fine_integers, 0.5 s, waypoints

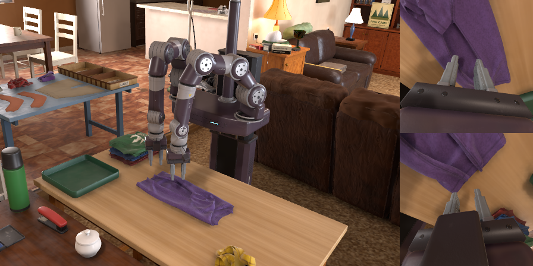R 327 -119 876, 0 0 -100, 75 -66 0, 34. L 372 48 886, 0 0 -100, 74 -67 0, 34. Base. Camera 1469 932 1711, -75 -53 -40, -60 80 5
32700,-11896,87604,28590,12956,8,3379,37206,4775,88555,28669,12807,52,3408,0,0,0

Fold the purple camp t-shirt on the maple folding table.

32373,-11915,87630,29234,11451,-9,3679,38009,2812,88534,29288,11307,21,3408,14,1,0
